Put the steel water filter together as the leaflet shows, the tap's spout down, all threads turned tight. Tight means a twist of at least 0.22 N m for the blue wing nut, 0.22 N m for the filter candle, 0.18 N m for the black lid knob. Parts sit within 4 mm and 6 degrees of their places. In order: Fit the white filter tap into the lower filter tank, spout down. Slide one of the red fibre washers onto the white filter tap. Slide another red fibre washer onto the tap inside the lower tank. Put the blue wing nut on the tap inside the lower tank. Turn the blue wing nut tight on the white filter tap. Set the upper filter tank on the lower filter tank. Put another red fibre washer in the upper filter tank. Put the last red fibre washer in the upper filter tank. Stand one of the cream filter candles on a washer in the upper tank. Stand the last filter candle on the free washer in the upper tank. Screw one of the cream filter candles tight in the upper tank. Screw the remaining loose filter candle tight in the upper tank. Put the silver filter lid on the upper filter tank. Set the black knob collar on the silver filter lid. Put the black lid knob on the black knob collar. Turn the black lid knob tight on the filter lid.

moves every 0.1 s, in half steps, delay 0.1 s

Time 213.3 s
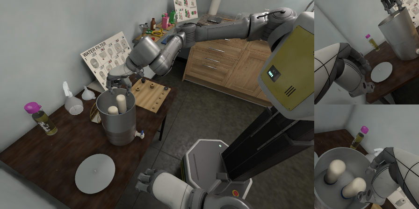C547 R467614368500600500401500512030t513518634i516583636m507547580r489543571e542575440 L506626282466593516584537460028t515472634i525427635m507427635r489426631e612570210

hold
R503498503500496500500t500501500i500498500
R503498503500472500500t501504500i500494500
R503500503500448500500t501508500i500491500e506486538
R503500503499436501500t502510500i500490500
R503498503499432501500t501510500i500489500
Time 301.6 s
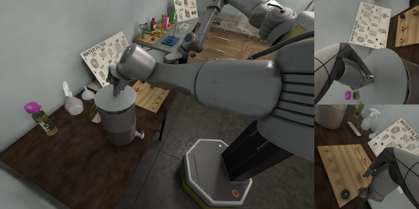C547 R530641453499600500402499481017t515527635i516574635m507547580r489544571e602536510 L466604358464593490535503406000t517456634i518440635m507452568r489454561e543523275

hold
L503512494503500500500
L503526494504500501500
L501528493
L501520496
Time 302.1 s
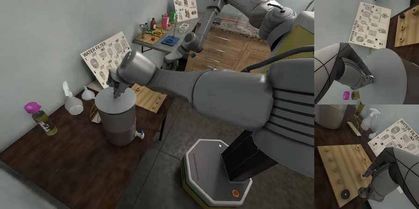C547 R530641453499600500402499481017t515527635i516574635m507547580r489544571e602536510 L466608358464593492535505406000t517456634i518439636m507451568r489454561e542528273

L504508498
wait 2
L504504498
hold
L501502499
L500500500
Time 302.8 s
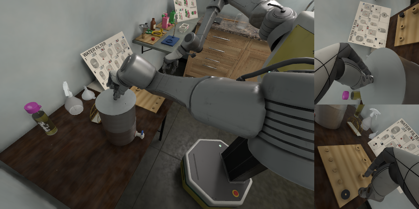C547 R530641453499600500402499481017t515527635i516574635m507547580r489544571e602536510 L465609358463593492534505406000t517456634i518439636m507451568r489454561e542529273

L501498496t501491497i501511496r500499499
L504494493
L508494494
L513494498
L507498504
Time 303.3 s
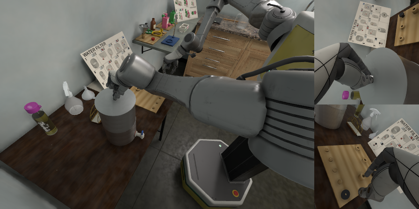C547 R530641453499600500402499481017t515527635i516574635m507547580r489544571e602536510 L466608358463593492534505406000t517456634i517439635m507451568r489453560e542529273

L500498506
L497500503
L500502497
L504504496
L505502494
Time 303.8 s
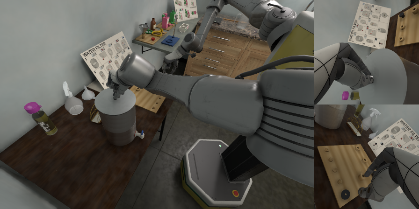C547 R530641453499600500402499481017t515527635i516574635m507547580r489544571e602536510 L465609358463593492534505406000t517457635i517440635m507452568r489453560e542530274

hold
hold
L504498498
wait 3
L506498497
hold
Lt501491497
Lt501491497
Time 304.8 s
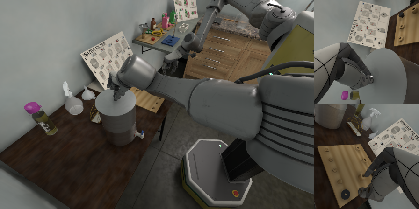C547 R530641453499600500402499481017t515527635i516574635m507547580r489544571e602536510 L466610358463593492535505406000t517457634i517440635m507451568r489453560e542530273

Lt500491497
Lt500491497
Rt500499500i500502501 Lt500491497
Rt498491501i499511502 Lt500491497i502511496
Rt496478502i499524502 Lt500491497
Rt495469499i500528499 Lt500491497
Rt496472497i501526497 Lt500491497
Lt500491497
Rt499492498 Lt500491497
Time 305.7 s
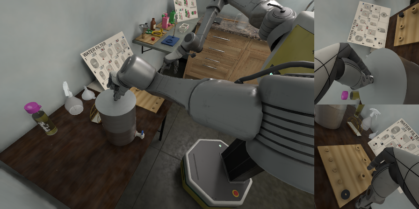C547 R530641453499600500402499481067t509495634i516608635m507547580r489544571e602536510 L466610358463593492535505406000t517457634i518440635m507451568r489453560e542530273

Lt500491497
Lt500491497
Lt500491497
Lt500491497
Lt500491497
Lt500491497
Lt500491497
Lt500491497
Lt500491497
Lt500491497
Lt500491497
R501500499500502500500t501505501i500494501 Lt500494498i501507497
R501508499500504500500t502509501i500490501 Lt500499500i500502500
R503514497501506501500t502511501i500488501 Lt500501500i500499500
R503516497501506501500t502511500i500489500
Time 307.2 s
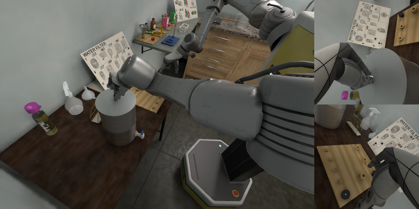C547 R530642454499600500401499483062t510497634i516604635m507547580r489544571e601537510 L466610358463593492535505406000t517457635i517438636m507451568r489453560e542530273

R503516497500508500500t502511498i500490497 L504496498t500501500
R501516499500508500500t502511494i500490493 L506490497t500501500i500499500
R501516499500506500500t503510492i500490491 L505480494t499504500i499497500
R503518500500506500500t503510490i500490491 L504462490503498500500t499509499i499492499m500502503r500502504
R503516500500508500500t501504495i500495495 L502452474506494500500t498511499i499489499m500502505r500503507
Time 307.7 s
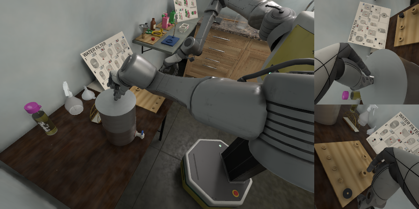C547 R530647453499600500401499489036t513514627i517586628m507547580r489544571e598541509 L466607357463593492535505406000t517460635i517436636m507452568r489453560e543527272

R503516497501508501500t501502496i500496497 L499458442511486499500t498511500i499490500m500501508r500502508e521480457
R503516497501508501500t500501499 L496474412517480496500i500495500m500500507r500501506e528504431
R501516496500506500500 L492484396521476495500r500501504e534522418
R501516496500506500500t500503500 L491490394522474496500t500501500i500501500r500501503e537530420
R501518499500508500500t500500502i500498500 L492492396521474498500m500500502r500500502
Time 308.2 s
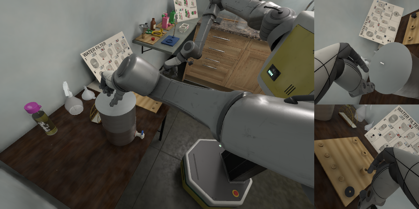C547 R530653453499600500400499497028t514519622i517580623m507547580r489544571e596545509 L464599337466594500551518416016t515472634i517425635m507453578r489457570e551528254

R503518500500508500500t500504501i501494499m500500499r500500499e484516494 L494496397521474498500m500500502
R503516500501506501500t500501499i500500501m500501500r501500500e481510494 L492500398522474496500m500500502
R503516500501506501500t500503499i500498500 L493512401521474498500
R501518499500508500500t500500499i499503501m500500501r500500501 L493528407518476498500
R501518499500508500500i500502500 L495546417518480498500
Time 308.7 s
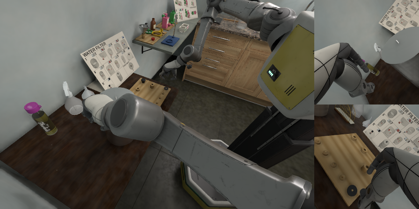C547 R530658453499600500400499503025t515522622i517578623m507547580r490544571e593549507 L462601311468594510569531435016t515472634i516426635m507454580r489456571e563539236

R501518499500508500500 L495562428515482498500
R501514499500506500500 L496574434514484499500
R503508500 L497576438513484498500
L497572443513486498500
L498562458508488500500
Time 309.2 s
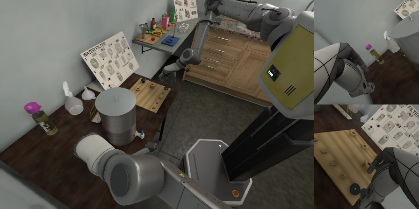C547 R530661453499600500400499508026t515521622i517580624m507547581r489544572e592552507 L460617296468593517578536449016t515472634i516426635m507454580r489456571e570558230

L500550473506492500500
L501528487
L501506496
hold
hold
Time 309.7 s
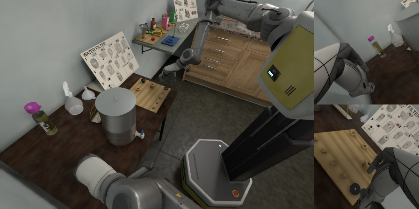C547 R530661453499600500400499507026t515521622i517580624m507547581r489544572e592552507 L460626291468593519580537454016t515472634i516426635m507454580r489456571e571565230

hold
hold
L501498501
R501498501 L500498503
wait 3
R503514500
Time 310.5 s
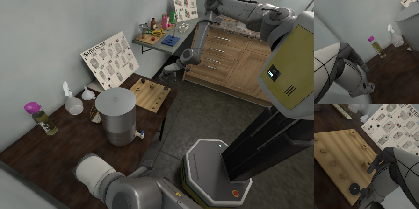C547 R530661454499600500400499507026t515521622i517580624m507547581r489544572e592551507 L460626291468593519580537454016t515472634i516426635m507454580r489456571e571565230

R503532500
R503548500 L503498500
R503556500
R503548500e484536488
R503532500
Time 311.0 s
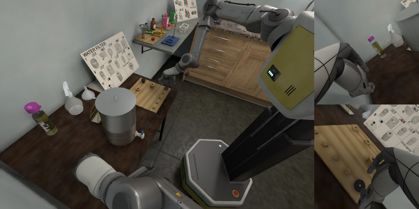C547 R530673454499600500400499507026t515521622i517580624m507547580r489544572e589560505 L460626291468593519580537454016t515472634i516426635m507454580r489456571e571565230

R501520499
R503512500
R501506501
hold
hold
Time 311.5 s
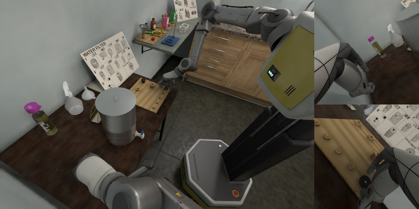C547 R530676454499600500400499507026t515521622i517580624m507547580r489544572e589563504 L460626291468593519580537454016t515472634i516426635m507454580r489456571e571565230

hold
hold
R504500498
hold
R503498500
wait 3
Rt500504500i500496500
Rt501505500i501495500
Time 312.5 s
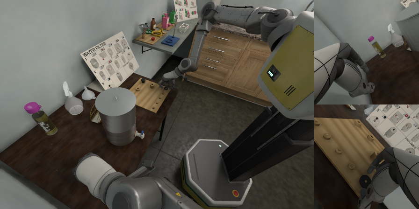C547 R531676454499600500400499507024t515523622i517578624m507547580r489544572e589563504 L460626291468593519580537454016t515472634i516426635m507454580r489456571e571565230

Rt501505500i501495500
Rt501505500i501495500
Rt501505500i500495500
Rt501505500i500495500
Rt501505500i500495500
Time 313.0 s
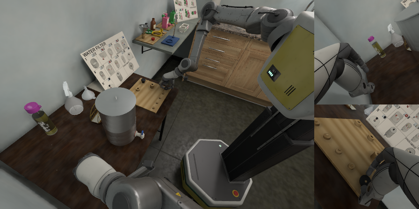C547 R531676454499600500400499507013t516530622i518571624m507547580r489544572e589563504 L460626291468593519580537454016t515472634i516426635m507454580r489456571e571565230

Rt500501500i500499500
Rt500504499i500496498m500500498r500500498
Rt500505498i501495497m500500496r500500497
Rt500506498i501494498r500500497
Rm500500497r500500497
Rm500500497r500500497
Rm500500497r500500497
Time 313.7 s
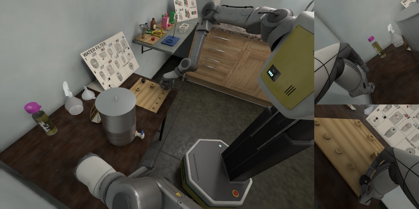C547 R531676454499600500400499507013t516530622i518571624m507547576r489544568e589563504 L460626291468593519580537454016t515472634i516426635m507454580r489456571e571565230

hold
R501496499m500500497r500501497
R501490499
R500468497
R497436494m500501498r500501498
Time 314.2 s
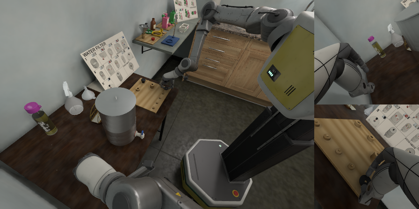C547 R531674453499600500400499507013t516530622i518571624m507547571r489545563e589561505 L460626291468593519580537454016t515472634i516426635m507454580r489456571e571565230

R486412482500502500500e493442502
R474404460e476442491
R460402440500502500500e460448482
R454404431500504500500e452452472
R451408426
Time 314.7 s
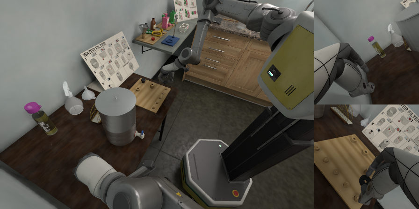C547 R523650443499600500400499510013t516530622i518571624m507548570r489545562e584547503 L460626291468593519580537454016t515472634i516426635m507454580r489456571e571565230

R451410423501504499500
R451412423
R448412420501502501500e435454446
R447416419e435450441
R447416419500502500500
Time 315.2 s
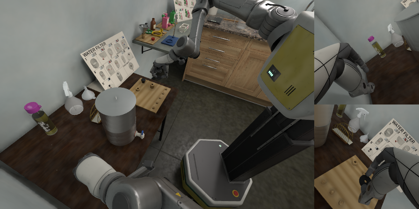C547 R510629424499600500401499512013t516530622i518571624m507548570r489545562e569535491 L460626291468593519580537454016t515472634i516426635m507454580r489456571e571565230

R447416422500504500500
R447416422
R447420419
R445428418501502501500e450458419
R442442412e448466409
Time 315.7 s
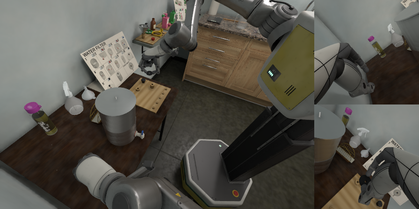C547 R494607401499600501401499514013t516530622i518571624m507548570r489545562e556523473 L460626291468593519580537454016t515472634i516426635m507454580r489456571e571565230

R438460408500502500500e448484406
R436478404499502501500e447502400
R432490400e448512391
R430500398500502503500e452522386
R430502398e458530383
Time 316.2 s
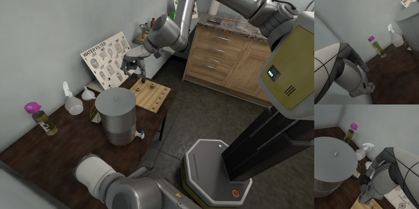C547 R476602375500600501401500516013t516530622i518571624m507548570r489545562e543522446 L460626291468593519580537454016t515472634i516426635m507454580r489456571e571565230

R438502408500502503500e470530394
R450502427e479530410
R468500455e487524440
R488498484e494512471
R499498501
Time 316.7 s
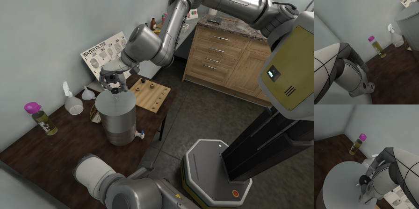C547 R465602358499600501401499517013t516530622i518571624m507548570r489545562e538527427 L460626290468593519580537454016t515472634i516426635m507454580r489456571e571565230

hold
hold
hold
hold
R502500504
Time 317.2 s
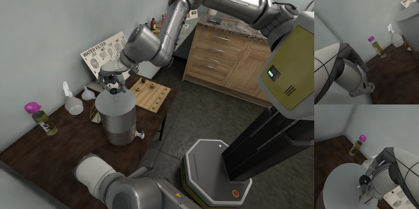C547 R465602358499600501401498517013t516530622i518571624m507548570r489545562e538527427 L460626290468593519580537454016t515472634i516426635m507454580r489456571e571565230

hold
hold
hold
hold
R504508501499500501500
R507518501497500503500
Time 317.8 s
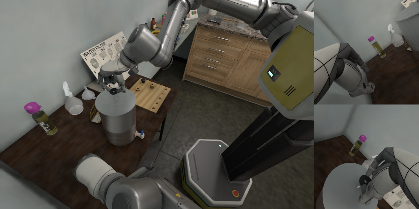C547 R465603358498600501401498517013t516530622i518571624m507548570r489545562e538527428 L460626290468593519580537454016t515472634i516426635m507454580r489456571e571565230

R509526502497500503500
R506526503497500503500
R504522501
R504518501
R503514503
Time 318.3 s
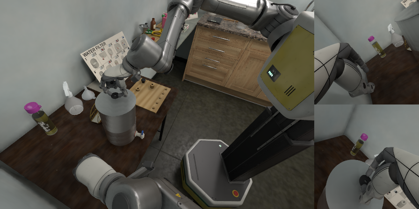C547 R465609358496600499402497517013t516530622i518571624m507548570r489545562e537532428 L460626291468593519580537454016t515472634i516426635m507454580r489456571e571565230

R503510503
R503504503
hold
hold
hold
